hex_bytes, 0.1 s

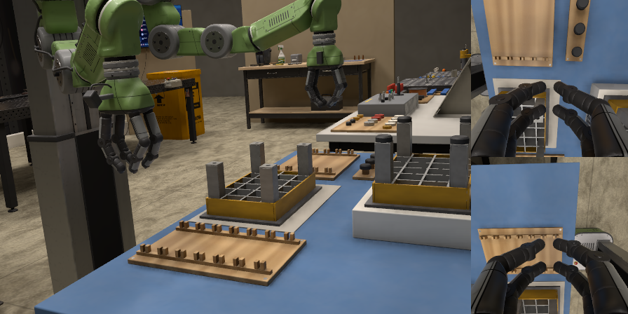R -195 188 882, 1 100 0, -89 1 45, 10, tips 18 -13 146, 18 13 147, -18 13 146, -18 -13 146. L 235 164 1379, 1 100 1, 89 -1 -45, 9, tips 19 13 147, 18 -13 146, -18 -12 146, -18 13 147. Base. Camera 385, -2 21 98, 100 7 0

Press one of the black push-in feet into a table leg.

7F27DE8087F8803800EC080080080080080080080080080080080080080E8238168097F9800ED28008008008008008008008008008008008008F788F7FD
